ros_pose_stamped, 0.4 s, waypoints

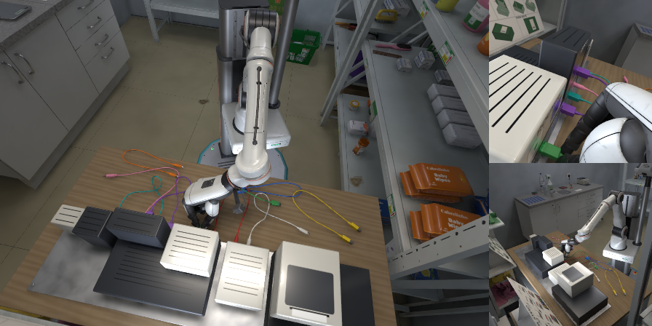R 572 -304 49, 30 -16 -94, -41 -91 3, 0, tips 21 54 177, 23 75 179, 9 64 89, -14 61 80, -31 59 72. Base. Camera 866 -269 810, -54 18 -82, 23 97 5
pose: {position: {x: 0.5716, y: -0.3039, z: 0.0488}, orientation: {x: 0.964, y: -0.203, z: 0.167, w: 0.048}}
gripper: {position: 0.0000}
thumb: {thumb_x: 0.0206, thumb_y: 0.0540, thumb_z: 0.1773}
index: {index_x: 0.0232, index_y: 0.0749, index_z: 0.1789}
middle: {middle_x: 0.0092, middle_y: 0.0643, middle_z: 0.0889}
ring: {ring_x: -0.0143, ring_y: 0.0614, ring_z: 0.0797}
little: {little_x: -0.0310, little_y: 0.0591, little_z: 0.0725}
base: {forward: 0.0000, left: 0.0000, turn_left: 0.000}

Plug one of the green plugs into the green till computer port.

pose: {position: {x: 0.5774, y: -0.3053, z: 0.0496}, orientation: {x: 0.964, y: -0.198, z: 0.171, w: 0.047}}
thumb: {thumb_x: 0.0229, thumb_y: 0.0737, thumb_z: 0.1708}
index: {index_x: 0.0272, index_y: 0.0521, index_z: 0.1708}
middle: {middle_x: 0.0092, middle_y: 0.0644, middle_z: 0.0888}
ring: {ring_x: -0.0145, ring_y: 0.0618, ring_z: 0.0793}
little: {little_x: -0.0304, little_y: 0.0591, little_z: 0.0725}
base: {forward: -0.0001, left: 0.0000, turn_left: 0.000}
